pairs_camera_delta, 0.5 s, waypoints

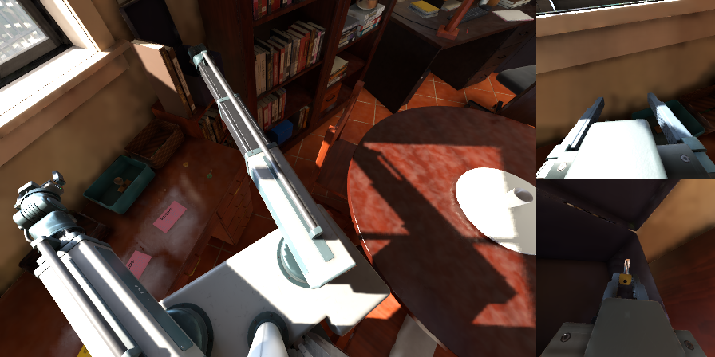R -351 -595 1009, -33 -44 84, 59 -79 -18, 22. L -690 16 621, -72 -28 64, 61 -68 40, 80. Camera 842, 0 -51 -86

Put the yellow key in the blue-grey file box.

R: position x=+4 y=+64 z=+47 rotation rx=-20.1 ry=+12.5 rz=-8.2 grip=-6 | L: position x=+0 y=+0 z=+0
